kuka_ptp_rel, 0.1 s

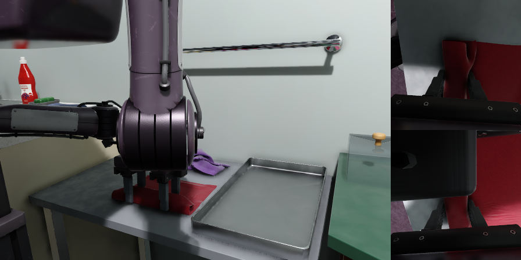R joints -10 3 -28 92 -7 -87 -54, 327 -51 737, -9 1 -100, 100 -3 -9, 42. L joints -10 4 -29 93 0 -87 -62, 326 61 736, -8 1 -100, 100 -3 -8, 41. Torso joints 811. Base. Camera -257 -432 1104, 86 44 -25, 44 -90 -4

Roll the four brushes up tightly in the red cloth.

R: PTP_REL {A1 0.60, A2 -0.82, A3 0.60, A4 -1.01, A5 -0.26, A6 -0.98, A7 -0.38}
R: GRIP(37.9)
L: PTP_REL {A1 0.24, A2 -1.04, A3 1.00, A4 -0.61, A5 -0.44, A6 -0.90, A7 -0.67}
L: GRIP(37.9)
